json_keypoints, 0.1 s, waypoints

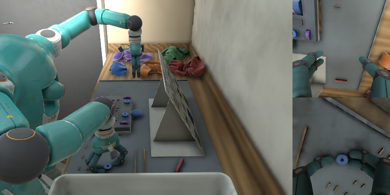R 375 -220 7, 0 0 -100, -87 -50 0, 36, tips 0 -27 129, 12 26 130, -12 26 130. L 460 322 134, 0 -1 -100, -5 100 -1, 90, tips 0 54 146, 12 -52 147, -12 -53 147. Base. Camera 490 -807 606, 2 87 -49, 100 -2 0
{"right": {"points": [374.7, -218.9, 127.2, 398.8, -205.6, 7.1, 350.3, -233.4, 7.3], "thumb": [0.0, -27.0, 129.3], "index": [11.5, 25.9, 130.3], "middle": [-11.5, 26.2, 130.3]}, "left": {"points": [459.3, 323.4, 254.0, 456.9, 377.2, 133.5, 462.8, 267.5, 134.5], "thumb": [0.0, 54.3, 145.9], "index": [11.5, -52.5, 147.1], "middle": [-11.5, -53.0, 146.6]}, "base": [0.0, 0.0, 0.000]}

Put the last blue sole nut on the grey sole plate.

{"right": {"points": [374.5, -219.0, 125.8, 387.9, -212.0, 5.7, 361.0, -227.1, 5.8], "thumb": [0.0, -13.0, 129.2], "index": [11.5, 14.0, 130.2], "middle": [-11.5, 14.2, 130.1]}, "left": {"points": [459.3, 323.4, 254.0, 456.9, 377.3, 133.5, 462.9, 267.5, 134.5], "thumb": [0.0, 54.2, 145.8], "middle": [-11.5, -52.7, 147.2]}, "base": [-0.1, 0.0, 0.000]}
